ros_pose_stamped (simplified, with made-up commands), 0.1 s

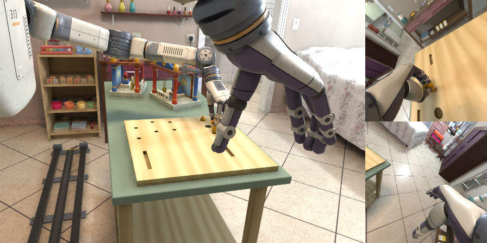R 484 -419 287, 0 0 -100, 100 0 0, 96, tips 15 -12 123, 21 106 124, 4 106 125, -13 107 122, -28 104 102. L 666 164 67, 0 0 -100, -28 96 0, 7, tips 16 -36 124, 24 -58 126, 6 -58 125, -10 -41 61, -21 -40 55. Base. Camera 294 -704 439, 26 89 -38, 96 -26 5
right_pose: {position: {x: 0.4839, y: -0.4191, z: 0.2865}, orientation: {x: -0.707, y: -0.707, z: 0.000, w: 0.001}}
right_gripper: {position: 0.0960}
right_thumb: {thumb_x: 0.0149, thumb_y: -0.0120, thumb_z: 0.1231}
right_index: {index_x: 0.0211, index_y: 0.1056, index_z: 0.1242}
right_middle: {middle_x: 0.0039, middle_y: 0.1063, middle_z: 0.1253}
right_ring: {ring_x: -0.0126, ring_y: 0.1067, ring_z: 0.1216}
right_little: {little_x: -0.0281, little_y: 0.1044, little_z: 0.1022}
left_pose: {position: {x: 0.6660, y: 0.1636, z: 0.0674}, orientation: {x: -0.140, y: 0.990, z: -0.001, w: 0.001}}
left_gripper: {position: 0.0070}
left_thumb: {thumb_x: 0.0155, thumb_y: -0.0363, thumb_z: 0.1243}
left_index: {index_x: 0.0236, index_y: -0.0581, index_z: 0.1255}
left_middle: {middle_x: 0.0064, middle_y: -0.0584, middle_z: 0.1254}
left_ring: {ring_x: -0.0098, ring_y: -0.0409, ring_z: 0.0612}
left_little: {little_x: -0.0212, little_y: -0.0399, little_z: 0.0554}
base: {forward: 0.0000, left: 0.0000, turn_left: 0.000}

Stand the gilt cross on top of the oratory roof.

right_pose: {position: {x: 0.4838, y: -0.4190, z: 0.2866}, orientation: {x: -0.707, y: -0.707, z: 0.000, w: 0.001}}
left_pose: {position: {x: 0.6643, y: 0.1770, z: 0.0912}, orientation: {x: -0.165, y: 0.986, z: -0.001, w: 0.001}}
left_gripper: {position: 0.0000}
left_thumb: {thumb_x: 0.0155, thumb_y: -0.0410, thumb_z: 0.1234}
left_index: {index_x: 0.0233, index_y: -0.0559, index_z: 0.1248}
left_middle: {middle_x: 0.0062, middle_y: -0.0559, middle_z: 0.1244}
left_ring: {ring_x: -0.0099, ring_y: -0.0409, ring_z: 0.0610}
left_little: {little_x: -0.0211, little_y: -0.0403, little_z: 0.0547}
base: {forward: 0.0000, left: 0.0001, turn_left: 0.000}
